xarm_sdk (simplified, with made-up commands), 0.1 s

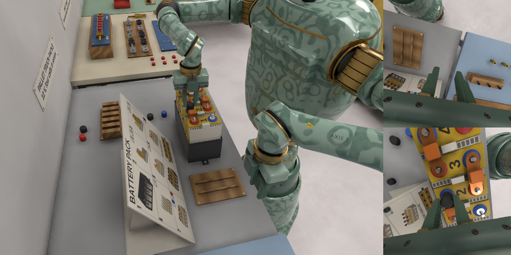R 373 -96 201, 0 0 -100, -97 24 -1, 25. L 364 301 216, 0 0 -100, 17 99 0, 32. Base. Camera 675 588 772, -30 -67 -68, -91 40 1
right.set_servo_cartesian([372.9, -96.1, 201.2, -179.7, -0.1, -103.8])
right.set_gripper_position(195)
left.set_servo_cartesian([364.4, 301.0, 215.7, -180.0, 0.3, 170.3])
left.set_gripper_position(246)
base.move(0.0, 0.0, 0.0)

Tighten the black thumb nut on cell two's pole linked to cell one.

right.set_servo_cartesian([372.4, -96.7, 200.9, -179.7, 0.0, -103.9])
right.set_gripper_position(2)
left.set_servo_cartesian([364.3, 300.8, 215.7, -180.0, 0.2, 170.3])
